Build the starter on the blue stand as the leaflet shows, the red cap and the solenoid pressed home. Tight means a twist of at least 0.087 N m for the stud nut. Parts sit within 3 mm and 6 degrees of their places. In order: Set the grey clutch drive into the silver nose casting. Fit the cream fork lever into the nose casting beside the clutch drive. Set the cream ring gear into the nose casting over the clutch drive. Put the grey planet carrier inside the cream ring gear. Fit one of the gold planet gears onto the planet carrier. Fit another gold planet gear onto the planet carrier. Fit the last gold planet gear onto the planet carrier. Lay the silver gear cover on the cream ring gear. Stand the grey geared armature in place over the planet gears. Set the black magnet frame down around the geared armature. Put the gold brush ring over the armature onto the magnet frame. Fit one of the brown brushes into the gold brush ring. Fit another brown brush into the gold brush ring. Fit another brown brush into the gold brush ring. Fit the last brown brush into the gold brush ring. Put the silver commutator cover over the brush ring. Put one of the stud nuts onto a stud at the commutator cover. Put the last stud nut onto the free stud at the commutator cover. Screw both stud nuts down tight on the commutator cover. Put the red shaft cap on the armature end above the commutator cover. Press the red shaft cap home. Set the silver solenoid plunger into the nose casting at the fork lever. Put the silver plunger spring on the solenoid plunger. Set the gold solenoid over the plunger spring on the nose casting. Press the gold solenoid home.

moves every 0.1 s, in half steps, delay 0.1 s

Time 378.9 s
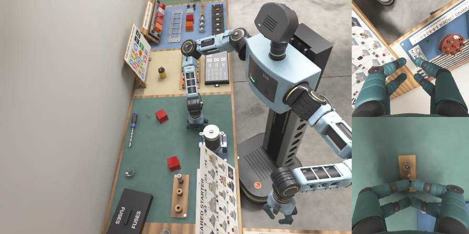C552 R481833475500600500599500486000t519492609i519508609m481506608r481494608e485750546 L550758325502599486579489440015t519516631i519484631m481485631r481515631e620726352

R501460503
R501464503
R501476503
hold
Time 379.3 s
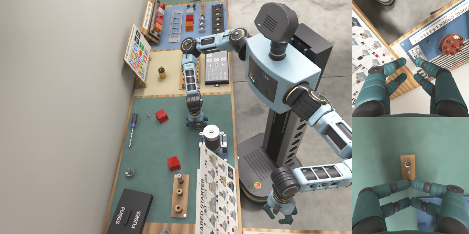C552 R481828475500600500599500486000t519492609i519508609m481506608r481494608e485748548 L550758325502599486579489440015t519516631i519484631m481485631r481515631e620726352

hold
hold
hold
R502472501e496486500
R503444499500498500500e493472506
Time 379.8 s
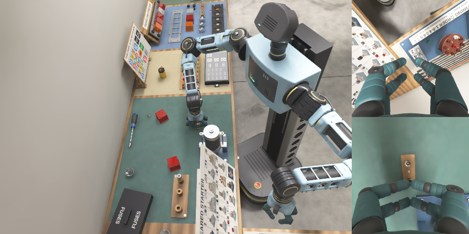C552 R481827475500600500599500486000t519492609i519508609m481506608r481494608e485747548 L550758325502599486579489440015t519516631i519484631m481485631r481515631e620726352

R507408494500484500500
R515384487500468500500
R525368474500454500500
R533362462500446500500
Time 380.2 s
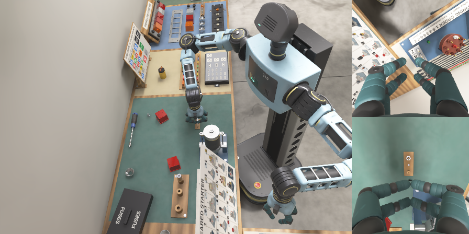C552 R482813474500600499600500496000t519492609i519508609m481506608r481494608e484742549 L550758325502599486579489440015t519516631i519484631m481485631r481515631e620726352

R540362452500442500500
R544362448501442498500
R551368442501442498500e475446434
R557376434501442498500
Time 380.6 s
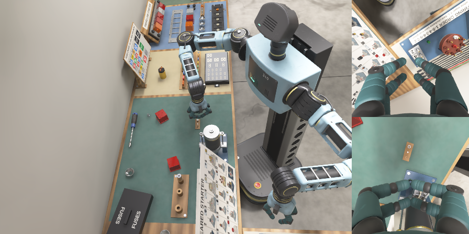C552 R488791466500600499597500526000t519492609i519508609m481506608r481494608e481735544 L550758325502599486579489440015t519516631i519484631m481485631r481515631e620726352

R571402418501442498500
R582430403501442498500
R592460390501442498500
R594482387499442497500
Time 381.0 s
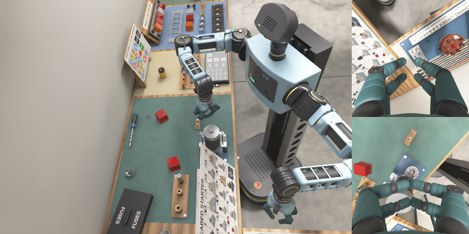C552 R500776451501600501582499558000t519492609i519508609m481506608r481494608e477727523 L550758325502599486579489440015t519516631i519484631m481485631r481515631e619726352

R591504392498446499500
R582522403498450499500
R560538431498462499500
R540546457498474499500
